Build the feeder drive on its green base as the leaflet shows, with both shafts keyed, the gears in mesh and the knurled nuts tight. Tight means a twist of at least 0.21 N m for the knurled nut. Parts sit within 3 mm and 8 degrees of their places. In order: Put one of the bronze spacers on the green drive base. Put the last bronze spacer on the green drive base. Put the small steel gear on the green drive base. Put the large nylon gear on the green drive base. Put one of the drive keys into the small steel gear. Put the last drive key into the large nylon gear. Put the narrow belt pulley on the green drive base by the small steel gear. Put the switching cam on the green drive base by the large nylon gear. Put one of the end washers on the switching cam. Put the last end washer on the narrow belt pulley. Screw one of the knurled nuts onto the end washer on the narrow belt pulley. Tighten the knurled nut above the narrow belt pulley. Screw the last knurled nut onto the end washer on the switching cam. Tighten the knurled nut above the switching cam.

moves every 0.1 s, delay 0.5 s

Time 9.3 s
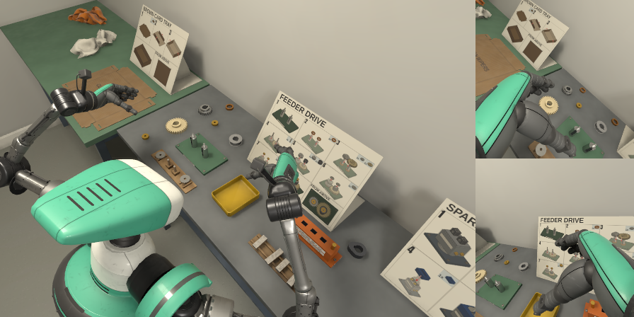C547 R514654397455561565570479568096t515488623i521606624m504606625r487607622l472604602e533702303 L408659470581557515521495402096t515512623i521394624m504394625r487393622l472396602e312686418

hold
R499497499 L499498499
R499492499e498492497 L499493499e498491496
R498487498e496485494 L499487498e495482492
R498481497501500499500e494480491 L498481497501500499500e494475491
R498478498e493476491 L498478497e494473493
R499474499e493472493 L499474499e495470497
R500472500e494471496 L499472500e497469500
R500474500e494472497 L500473500e498471501
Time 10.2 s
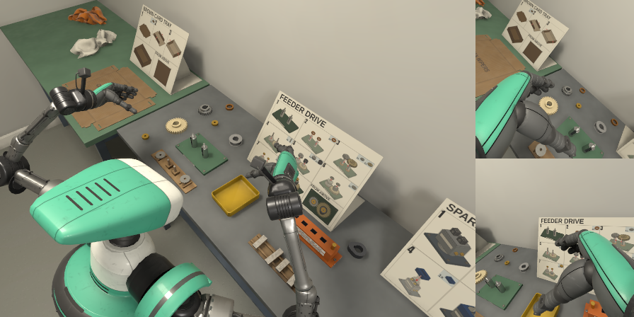C547 R514652396455561565570479568096t515488623i521606624m504606625r487607622l472604602e533700303 L408657470581557515521495402096t515512623i521394624m504394625r487393622l472396602e312685417

R500477500e494475495 L500477500e497473500
R500479500e494476494 L500478500e496474498
R500479500e494476494 L500478500e497474499
R500479500e494476495 L500478500e497475500
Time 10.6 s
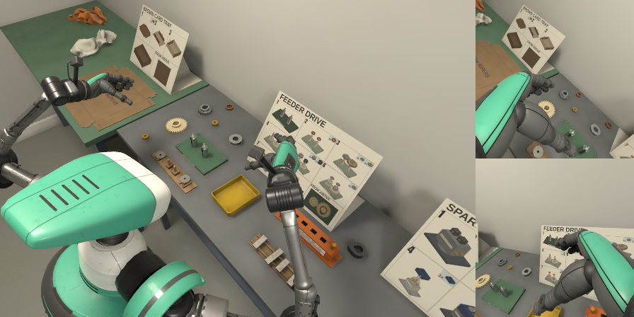C547 R513641395455561565570478568096t515488623i521606624m504606625r487607622l472604602e530690300 L407646469582556515521496402096t515512623i521394624m504394625r487393622l472396602e309674415

R500478500e494475495 L500478500e497475499
R500478501e495475495 L501478500e498475500
R500480500e495477496 L501480500e499477501
R500480500e495478497 L500480501e499478501
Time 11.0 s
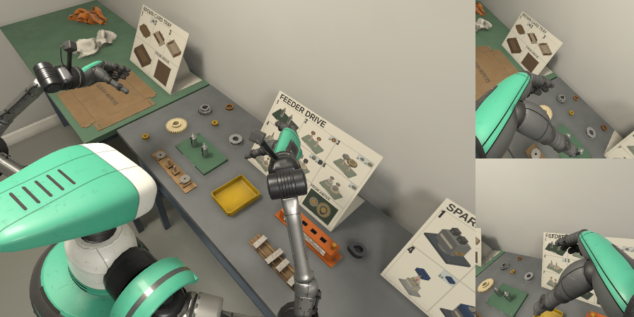C547 R513631395455561565570478568096t515488623i521606624m504606625r487607622l472604602e527678298 L407636469581556515521496402096t515512623i521394624m504394625r487393622l472396602e308662415

R501479501e495478497 L500479501e499478501
R501479501e496477497 L500479500e499477501
R500480500e496478497 L501480500e499478501
R500482500e496479497 L501481500e499479501
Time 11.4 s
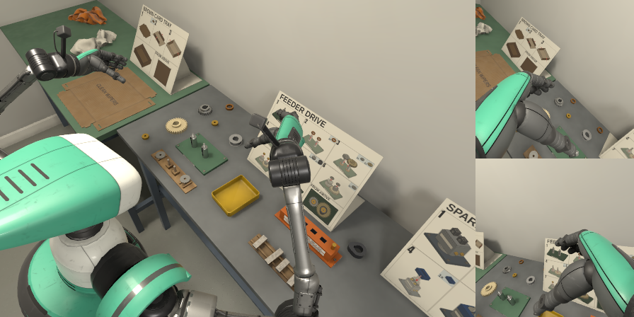C547 R513622396455561565570478568096t515488623i521606624m504606625r487607622l472604602e525668296 L407627469581556515521496402096t515512623i521394624m504394625r487393622l472396602e307651415

R501482501e496478497 L501481500e499479501
R501480501e496477497 L500480501e500478501
R500479500e496477498 L500479501e500478502
R500481500e496477497 L501480501e499477500
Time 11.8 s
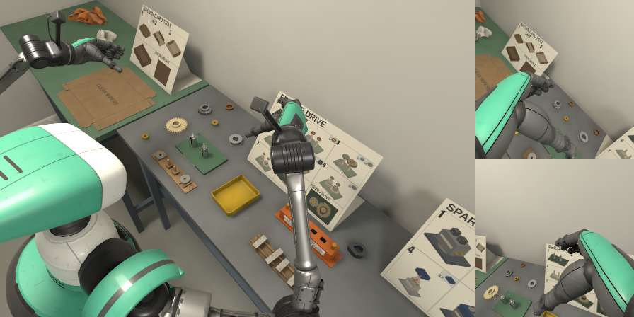C547 R513613396455561565570478568096t515488623i521606624m504606625r487607622l472604602e523658295 L407618470581556515521496402096t515512623i521394624m504394625r487393622l472396602e307641416

R501484501499500500500e496478495 L501484501e497475497
R501489501e497483496 L500488501499500501500e497479496
R501494501e498491497 L500493500e498487497
R501499501500500501500 L501499500
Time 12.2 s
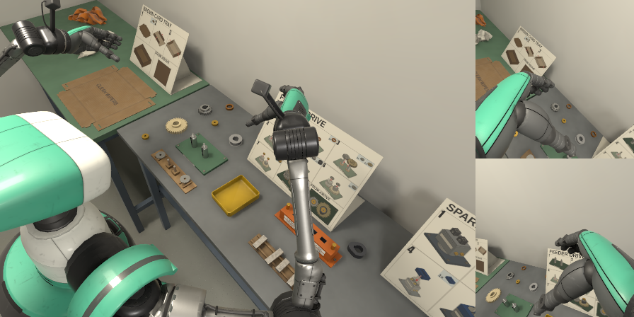C547 R514605396455561565570478568096t515488623i521606624m504606625r487607622l472604602e521649294 L407610470581556515521496402096t515512623i521394624m504394625r487393622l472396602e307632416

hold
hold
hold
hold
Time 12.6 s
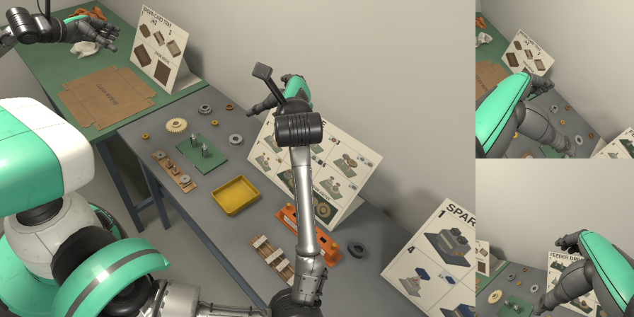C547 R514599396455561565570479569096t515488623i521606624m504606625r487607622l472604602e520640292 L408603470581557515521495402096t515512623i521394624m504394625r487393622l472396602e306623416

B501502499
B505508497
B512518493
B520529489
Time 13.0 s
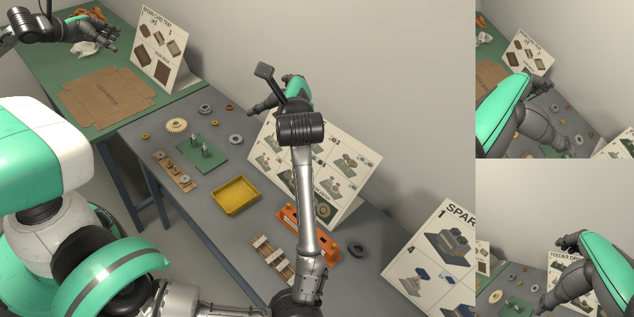C547 R514599397454561565570480569096t515488623i521606624m504606625r487607622l472604602e520640292 L408604471581557515521495402096t515512623i521394624m504394625r487393622l472396602e306622415

R498500508 B526538486
B531545483
B535550481
B537552479
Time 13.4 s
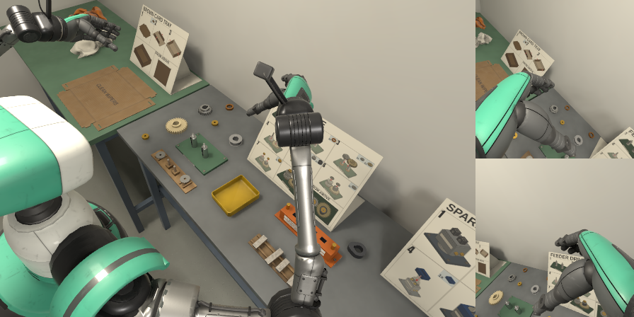C547 R514599397455561565570479568096t515488623i521606624m504606625r487607622l472604602e519639293 L408603471581557514520496402096t515512623i521394624m504394625r487393622l472396602e306622417

B536552479
B534549481
B531545483
B526538486
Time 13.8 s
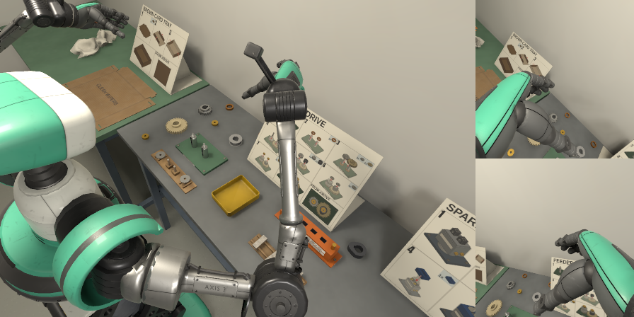C547 R512599413458561567573479565096t515488623i521606624m504606625r487607622l472604602e513639306 L410604493582557511516495401096t515512623i521394624m504394625r487393622l472396602e305622439

B519529489
B512518493
hold
hold
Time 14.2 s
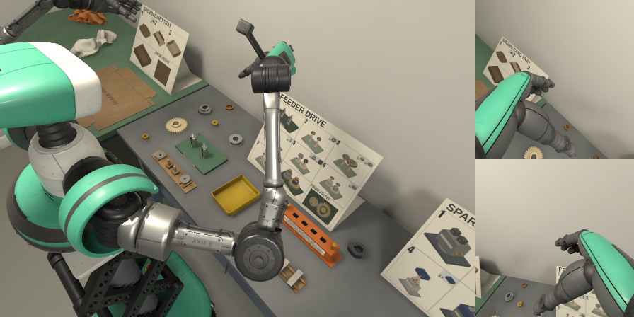C547 R511599433462561569577480560096t515488623i521606624m504606625r487607622l472604602e506639326 L413604518582557506510495401096t515512623i521394624m504394625r487393622l472396602e306622471

hold
hold
hold
hold
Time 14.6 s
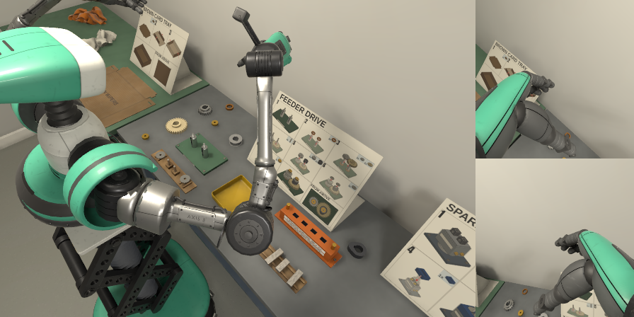C547 R510599443464561570579480558096t515488623i521606624m504606625r487607622l472604602e502639337 L416604531582557503507495400096t515512623i521394624m504394625r487393622l472396602e307622489

hold
hold
hold
hold
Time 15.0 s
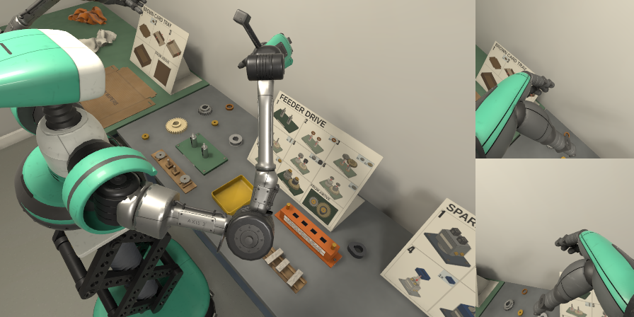C547 R511599441464561571579479558096t515488623i521606624m504606625r487607622l472604602e502639337 L416603529582557504507495400096t515512623i521394624m504394625r487393622l472396602e307622489

Li501500500r500511501l500502501
Li502500500m501500500r500542494l502524507
Li502500500m502500500r502563467l506554496
Lr503548448l507560467
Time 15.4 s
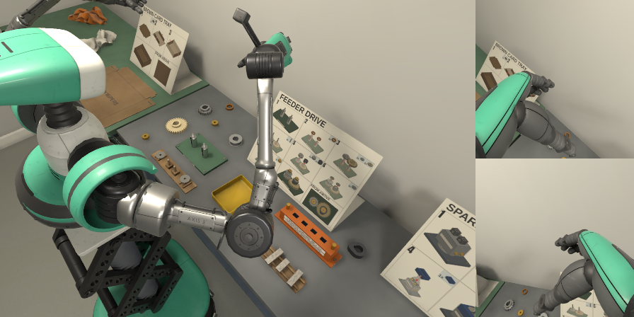C547 R511599442464561570579479558096t515488623i521606624m504606625r487607622l472604602e502639338 L416604530582557503507495400096t515512623i521394624m504394625r487393622l472396602e307622489

Ll504536455
Ll501509467
Ll500499486
Lr500500495l501499495
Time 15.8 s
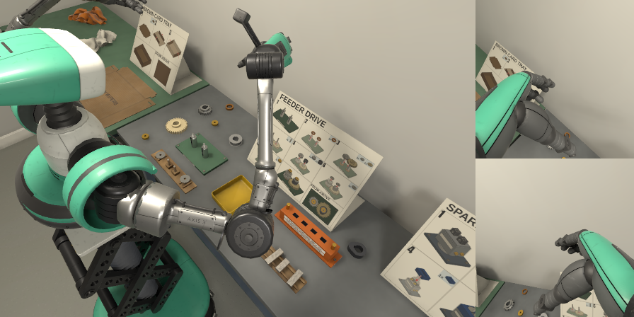C547 R510599442464561570579479558096t515488623i521606624m504606625r487607622l472604602e502639338 L416604530582557503507495400096t515512623i523395624m505394625r487426619l473413608e307622489

Rm500498500 Ll501499497
Ri498500500m500481499r500489501l500498501 Lr500500498
Ri496500500m500456485r500458494l502476507 Lr500500499
Ri495500500m502446462r502437467l506446496
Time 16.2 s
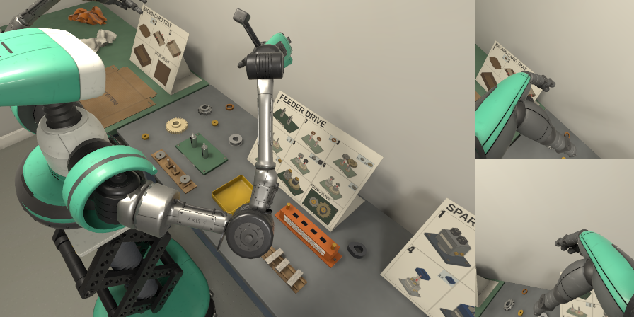C547 R511599442464561570579479558096t515488623i521606624m504606625r487607622l472604602e502639338 L416603529582557503507495400096t515512623i523394624m506394625r490460570l478462564e307622489

Rm502461457r503452448l507440467
Ri498500500m502485471l504464455
R500500500m501496488l501491467
Rm500499494l500501486
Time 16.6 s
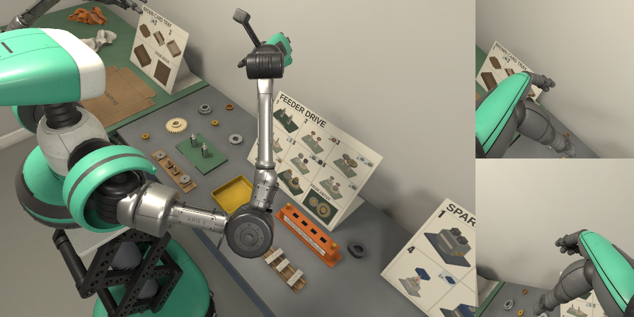C547 R511599442464561570579479558096t515488623i520606624m504592625r487598623l472602604e502639338 L416604529582557503507495400096t515512623i523394624m506394625r490460567l479461560e307622489

Ri500499500m500500496r500500495l501501494 L500500500i500502501
Rt500506502i500494502 L503504501501500501500t500494501i500509501m500506500
Rt500511501i500489501 L508510502501501503500t500489501i500514501m500512500
Rt500511501i500485501 L515521503502503506500t500489501i501512500m500512500
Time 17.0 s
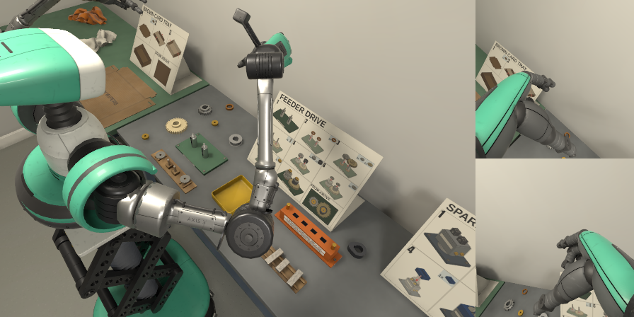C547 R510599442464561570579479558072t515488623i515605624m506544579r490540572l479537569e502639338 L416604530582557503507495400096t515512623i523394624m506394625r490460566l479461560e307622489

Rt500511500i500489500 L523531505504504509500t500488500i501510500m500512500
Rt500511500i500490500 L530540506505504511500t500488500i500511500m500512500
Rt500511500i500489500 L534545507506505512500t500488500i500510500m500512500
Rt500511500i500489500 L535548508506506513500t500495500i500501500m500502500
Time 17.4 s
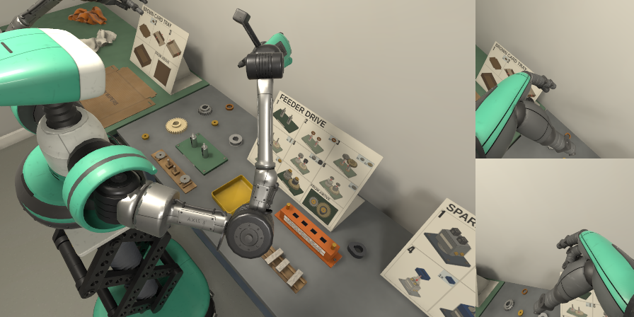C547 R510599442464561570579479558067t515491624i515601625m506544575r490540567l479539560e502639338 L417605530582558504507496400093t515508624i523402626m506398625r490460566l479461560e307622489

Rt500510500i500489500 L535548508506506513500t501484499i499506500m500507499r500499498l500500498
Rt500510500i500488500 L536549507505506513500t500497500i500502500m500504500r500499500l499500500
Rt500509500i500489500 L536548507505506513500t500493499i500506499m500505499l500501500e539527514
Rt500510500i500494500 L536548508505507513500t499504500i500499499m501500500r500500501l500500501e537522510
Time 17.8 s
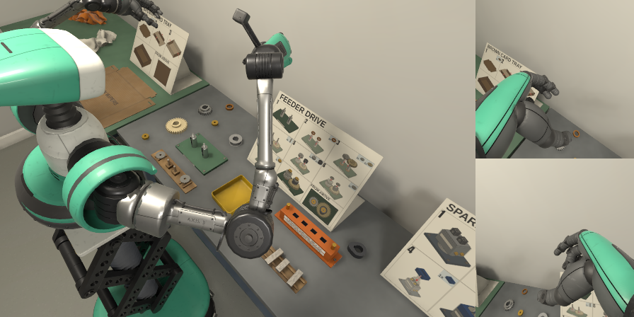C547 R510599442464561570579479558043t515506625i515584626m506544575r490540566l479539559e502639338 L427620532573568503501502400061t515493624i524417626m506414625r490460566l479461560e315627497

Rt500501499i500497499 L536548508505507513500i500498500
Rt500510498i501488497m500500498r500501498l500501499 L536548508504507513500m500499501
Rt500503500i500499500m500500499r500501500l500501500 L536549508503507513500
Ri499502501l500500501 L536549508503508513500
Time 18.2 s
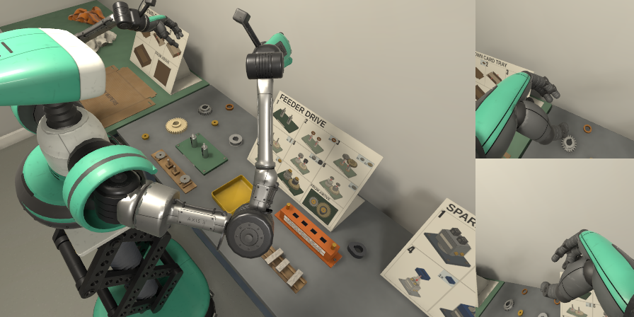C547 R510599442464561570579479558022t515519625i515570626m506544575r490540566l479539559e502639338 L441641535558581502490509401045t515482624i523422626m506421625r490459565l478461559e332641507

Rt500504499i500498499l500499500 L536549508503508513500
Rt500501500i500502500m500500501l500499500 L536549509503508513500
L536549509502508513500e541508493
Ri499504501 L536549509502508512500e544505491
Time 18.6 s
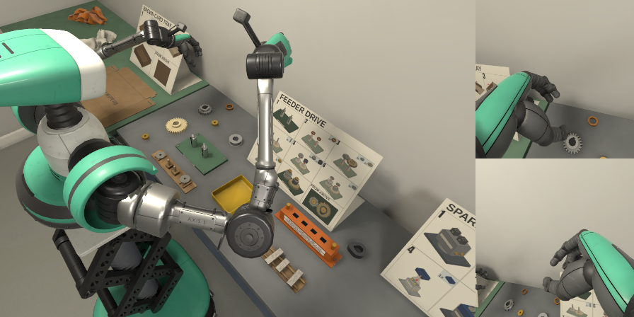C547 R511599442464561570579479558008t515528624i516559624m506544573r490540565l479539559e502640338 L456663538541591501477511403049t515485624i524421625m506421625r490459566l478461559e348650510

L536548509502508512500e547504487
L532548508501507511500e545504484
L527546507501505509500e540504482
L517539506501503505500e528505485
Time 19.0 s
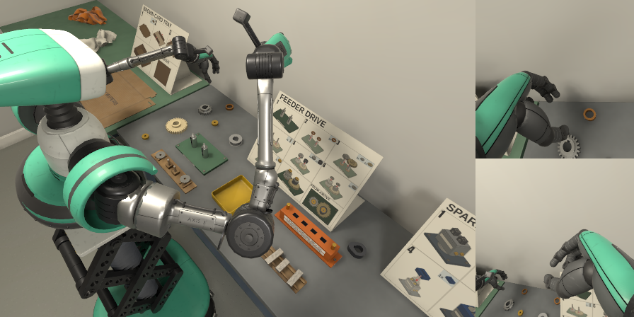C547 R511599442464561570579479558007t515530624i516562625m506544574r490541566l479539559e502640338 L471685541521598500463508407049t515485624i524421625m506421626r490459566l478461559e365657509

L508528504501502502500
L501516503
hold
L499500501500499499500
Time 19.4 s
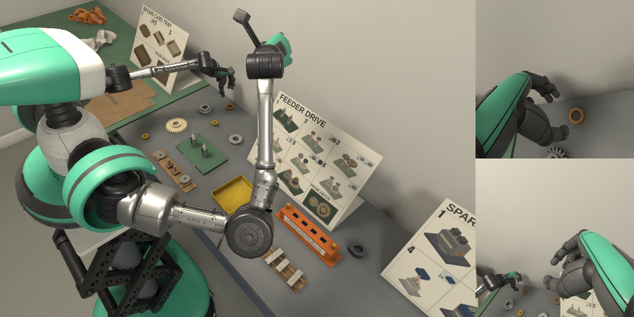C547 R511599442464561570579479558010t515529624i515564625m506544574r490541566l479539559e502639337 L484706544503600499452501413049t515485624i524421625m506421626r490459566l478461559e385659504

hold
hold
hold
hold
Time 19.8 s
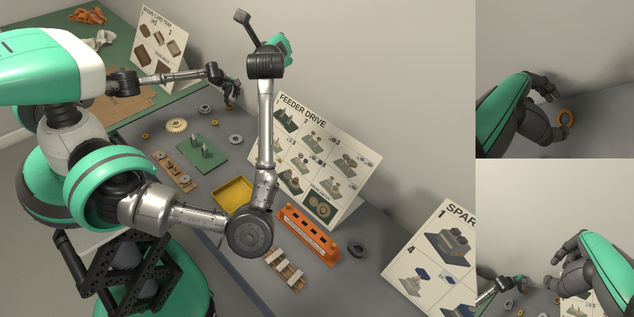C547 R511599442464561570579479558010t515529624i515564625m506544574r490541566l479539559e502639337 L488717545499600500449500414049t515485624i524421625m506421626r490459566l478461559e394661499

hold
L500499501
hold
L500499500
hold
L499501500
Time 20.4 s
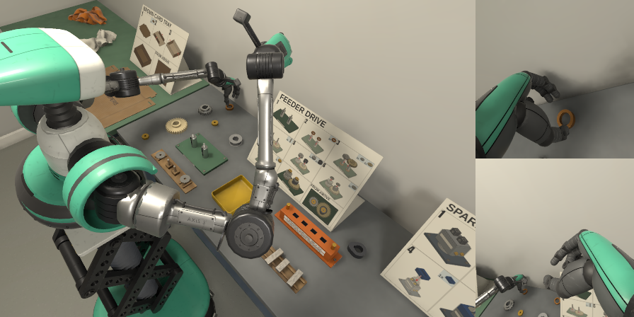C547 R511599442464561570579479558010t515529624i515564625m506544574r490541566l479539559e502639337 L488717545500600500450500414049t515485624i524421625m506421626r490459566l478461559e393661499

L495506500
L492512501
L493516501
L496517501
L499516500
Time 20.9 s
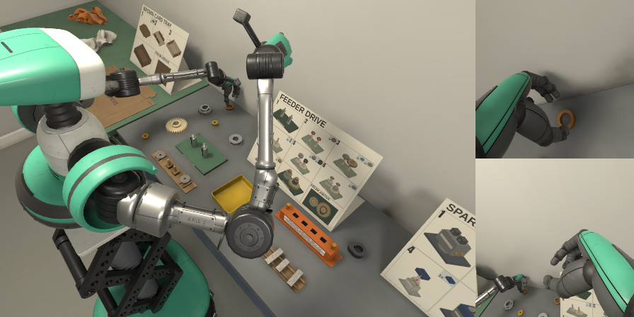C547 R511599442464561570579479558010t515529624i515564625m506544574r490541566l479539559e502639337 L488717545500600500450500414049t515485624i524421625m506421626r490459566l478461559e393661499

L500513500
L500507500
L500502500
hold
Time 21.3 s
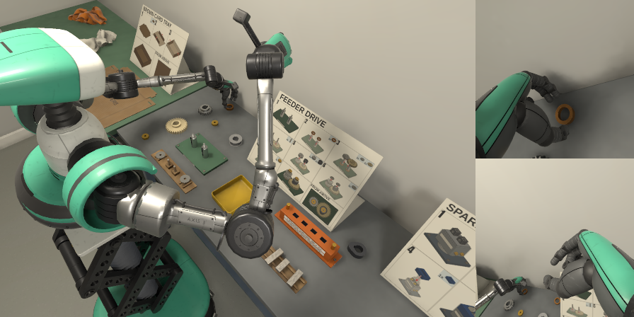C547 R510599442464561570579479558010t515529624i515564625m506544574r490541566l479539559e502639337 L485722546500600500450500414049t515485624i524421625m506421626r490459566l478461559e391663499

hold
L500500500t500496500i500503500m500504500
L500501500t500495500i500505500m500505500
Lt500495500i500505500m500505500
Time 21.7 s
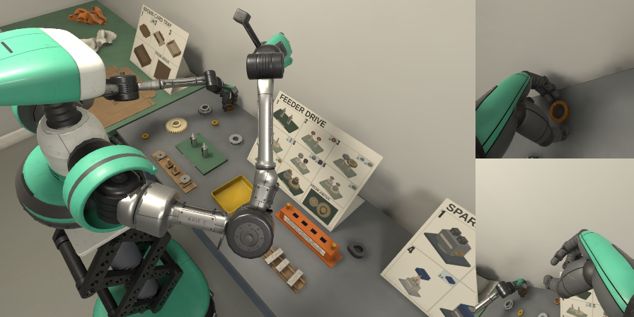C547 R511599442464561570579479558010t515529624i515564625m506544574r490541566l479539559e502639337 L485727546500600500450500414049t515485624i524421625m506421626r490459566l478461559e392665498

Lt500496500i500505500m500505500
Lt500496500i500505500m500505500
L500501500i500505500m500505500
Lt500496500i500505500m500505500
Lt500501500i500505500m500506500
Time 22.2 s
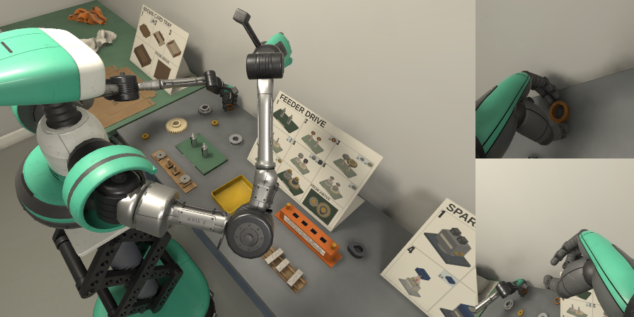C547 R511599442464561570579479558010t515529624i515564625m506544574r490541566l479539559e502639337 L485727546500600500450500414042t515482624i524424625m506425625r490459566l478461559e392665498

Lt501490498i500504499m500504498r500500499l500500499
Lt502479495i499508498m500508497r500500497l501500497
Lt503469491i498511496m500511495
Lt503471491i498512496r500500497l501499497
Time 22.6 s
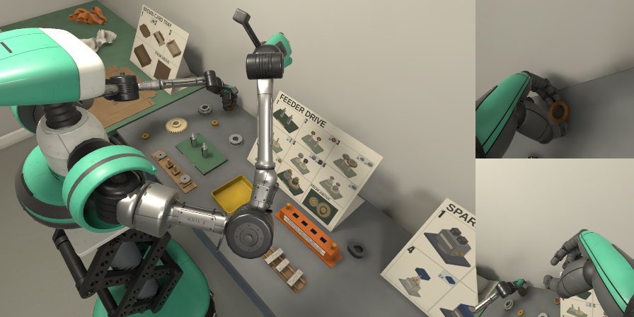C547 R510599442464561570579479558010t515529624i515564625m506544574r490541566l479539559e502639337 L485727546500600500449500414033t515479624i524431626m506431626r490459566l478461559e392665497

L500499500t503471491i498515496m499513495r500500497
L500497500l500500498
L500489500t502475493i499513497m500512496r500500497l500500498
L499480498500501500500t501480495i499511497m500509497l500500498
L493472489500505500500r500499497l500499498
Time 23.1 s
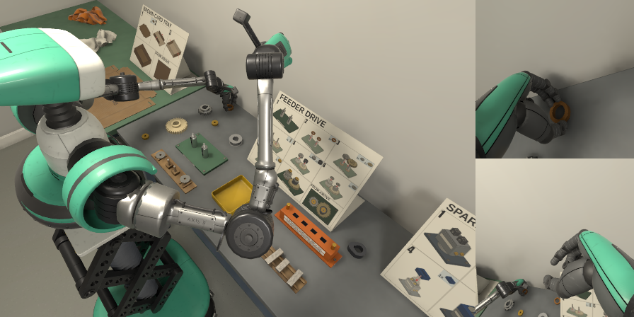C547 R510599442464561570579479558010t515529624i515564625m506544574r490541566l479539559e502639337 L485727546500600500449500414030t515477624i523432625m506433625r490459563l479461557e392665497

L487470478500511500500l500499498e469495516
L478477463500517500500t502478494m500510496r499499498e458497517
L472485451500523500500t503475493i498512497m500512496l500499499e452500514
L469490445499525501500t503472492i498514496m500513495r499499499l500499499e452499511
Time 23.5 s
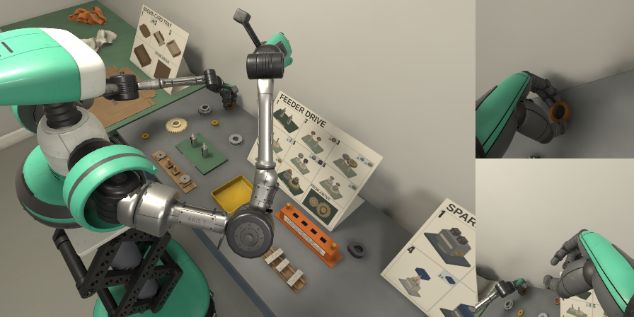C547 R511599442464561570579479558010t515529624i515564625m506544574r490541566l479539559e502639337 L485724546500600500449500414029t515477624i524432626m506433625r491459560l479460554e392665498

L469490444499526501500t503471491i498515496
L469490444499526501500r500499499
L469490444499526501500m499514495
L469490444499526501500
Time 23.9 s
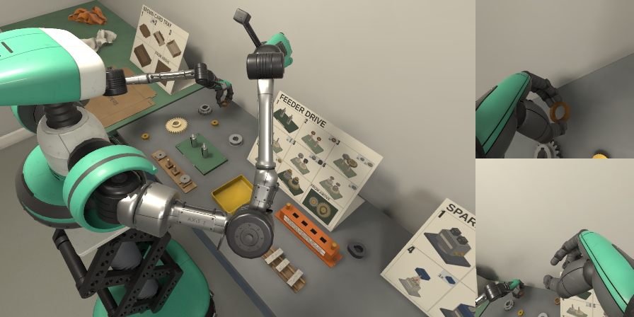C547 R511599442464561570579479558010t515529624i515564625m506544574r490541566l479539559e502639337 L479713534501600501434501425030t515477624i524432625m506433625r490458557l478459552e380663504

L470490445499526501500
L472491450499524500500
L475492456499521500500e482488500
L482494467499516501500e488490501
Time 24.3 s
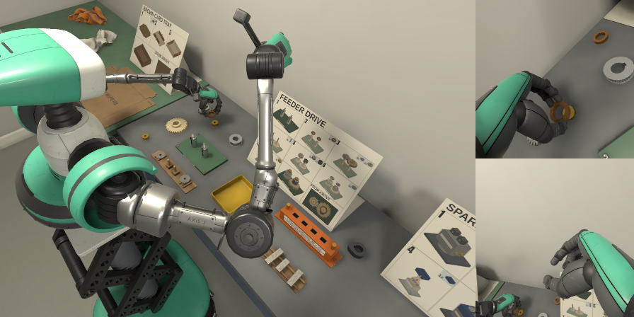C547 R511599442464561570579479558010t515529624i515564625m506544574r490541566l479539559e502640338 L466709511500600501411501454029t515477624i524432626m506433625r490457556l478458551e361662507

L488496478499510501500
L494498489499505501500
Lt502479495i499511497m500509497
hold
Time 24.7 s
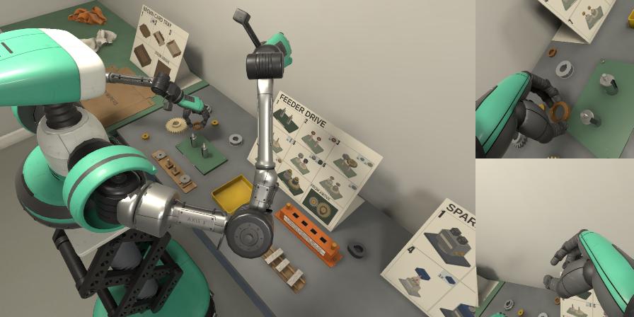C547 R510599442464561570579479558010t515529624i515564625m506544574r490541566l479539559e502640338 L454705489501600501401501488029t515477624i524432626m506433625r490457556l478458551e348658508

L500500500
Li498510497
hold
hold
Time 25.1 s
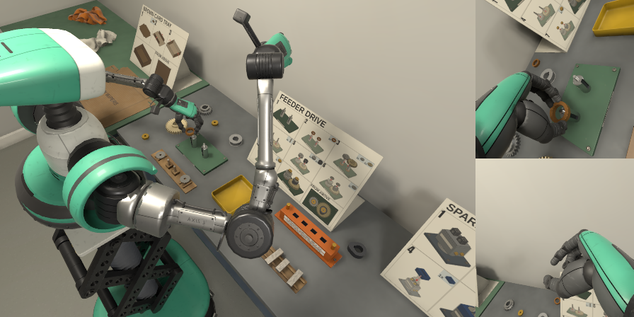C547 R511599442464561570579479558010t515529624i515564625m506544574r490541566l479539559e502639338 L449703481500600500400500501029t515477624i524432626m506433625r490457556l478458551e344656508

L500500499
hold
hold
L500500500
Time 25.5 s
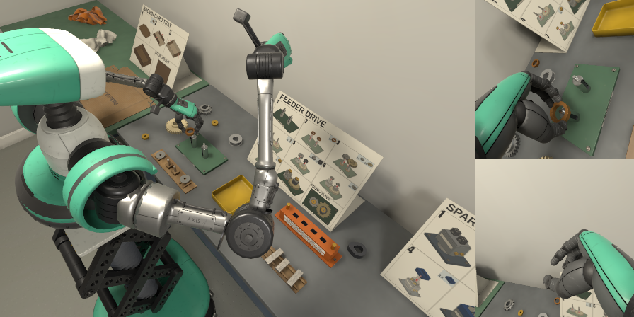C547 R511599442464561570579479558010t515529624i515564625m506544574r490541566l479539559e502639338 L449703481500600500400500501030t515477625i524432625m506433626r490457556l478458551e344656508

hold
L502503502
L505509504
L506513505499499501500
L504515503
L501516501
L500518500
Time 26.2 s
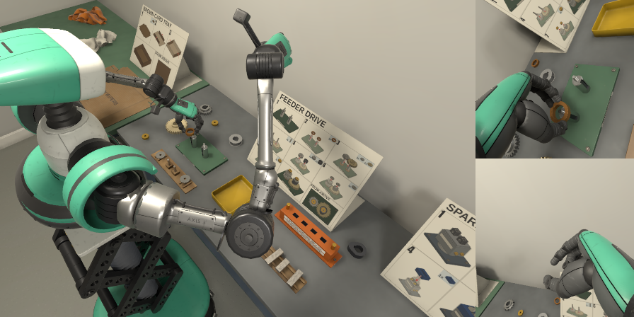C547 R511599442464561570579479558010t515529624i515564625m506544574r490541566l479539559e502639338 L449703481500600500400500501030t515477625i523432625m506433626r490457556l478458551e344656508

L500521500
L500526500
L500524500
L500518500
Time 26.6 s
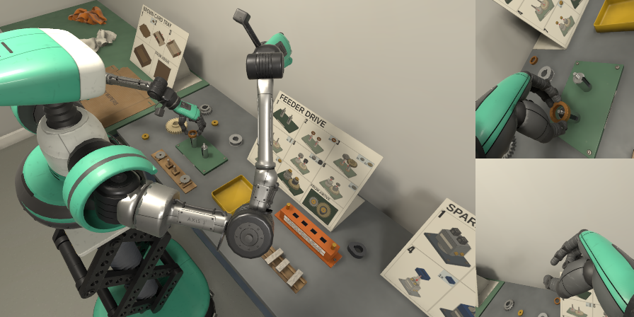C547 R511599442464561570579479558010t515529624i515564625m506544574r490541566l479539559e502639338 L451708483498600499400498500030t515477625i523432625m506433626r490457556l478458551e346658508

L500510500
L500504500
hold
hold
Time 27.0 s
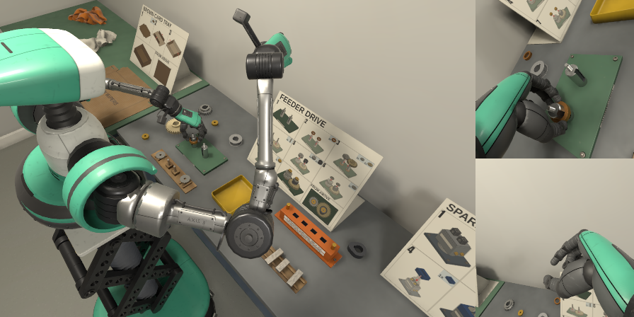C547 R510599442464561570579479558010t515529624i515564625m506544574r490541566l479539559e502639338 L451718482499600499400499500030t515477625i523432625m506433626r490457556l478458551e346661506

Lt501489498i499505499m500505499
L500499500t500501500i500501500m500501500
Li500499500m500499500
Lt500501500i500498500m500498500
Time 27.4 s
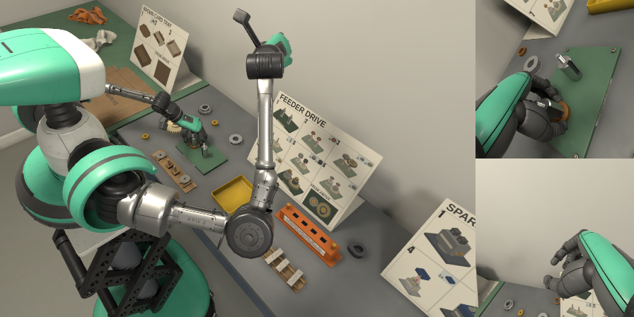C547 R511599442464561570579479558010t515529624i515564625m506544574r490541566l479539559e502639338 L451723482499600499400499500030t515477625i523432625m506433625r490457556l478458551e346663506

Lt500501500i500498500m500497500
L500498500t500502500i500497500m500497500
L500491500t500507500i500492500m500491500r500500503l500501503
L500482500t500505500r500501504
L499471500i500495500r500502507l501502506
L500462500500500499500l500501503
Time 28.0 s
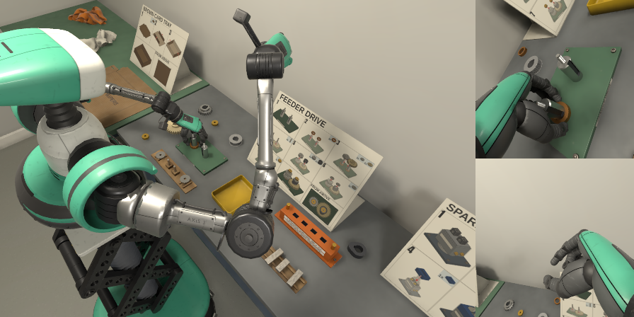C547 R511599442464561570579479558010t515529624i515564625m506544574r490541566l479539559e502639338 L451723482499600499400499500034t515480625i524430626m506431626r490457556l478458551e346663506

L505456501501499497500r500499503l500500503
L513460502502498495500r500500502l500500502e507490505
L529478506505496488500r500500502
L545496510507494481500t500499500
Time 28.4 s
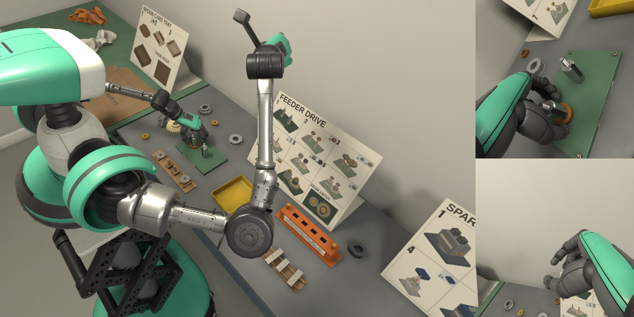C547 R511599442464561570579479558010t515529624i515564625m506544574r490541566l479539559e502639338 L451719483499600499400499500047t515485625i524423626m506423626r490458559l478459553e346662506

L552508511506492479500r500501501l501500501
L554510512505492481500
L555511512503492486500
L556510513500492492500l500501501
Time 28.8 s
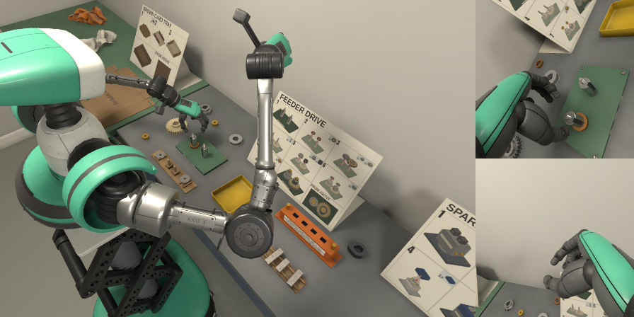C547 R510599442464561570579479558010t515529624i515564625m506544574r490541566l479539559e502639337 L454702483503600501400503498049t515486625i524422626m506422626r490459564l478460558e347657508

L558510513497492501500e556509488
L559509514495493508500
L556508513494493513500
L552508512492493516500
